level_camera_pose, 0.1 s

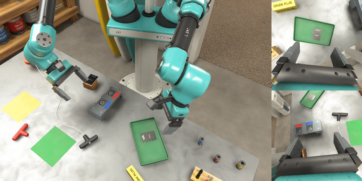R -229 645 550, 66 66 -35, -53 8 -84, 94. L 96 649 415, -38 92 -9, -25 0 97, 94. Camera 765, 0 77 64, 100 0 0
R443661388566566465447508416094 L524662354462592491475500597094

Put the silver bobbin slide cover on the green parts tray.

done
